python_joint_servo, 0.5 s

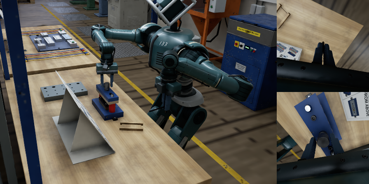R joints 94 28 -92 112 -87 89 6, 383 -64 159, 0 -1 -100, 98 -20 0, 38. L joints 128 96 -105 127 -79 110 -136, 288 400 240, 0 0 -100, -18 98 0, 5. Torso joints 378. Base. Camera 859 1292 809, -40 -81 -43, -90 43 4
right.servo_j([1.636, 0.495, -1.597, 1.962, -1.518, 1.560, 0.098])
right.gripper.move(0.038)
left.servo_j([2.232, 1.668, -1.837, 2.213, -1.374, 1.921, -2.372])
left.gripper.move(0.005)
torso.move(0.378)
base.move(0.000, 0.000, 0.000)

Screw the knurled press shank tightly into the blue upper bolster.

right.servo_j([1.620, 0.498, -1.582, 1.966, -1.530, 1.569, -1.020])
left.servo_j([2.232, 1.669, -1.838, 2.214, -1.375, 1.920, -2.372])
left.gripper.move(0.000)
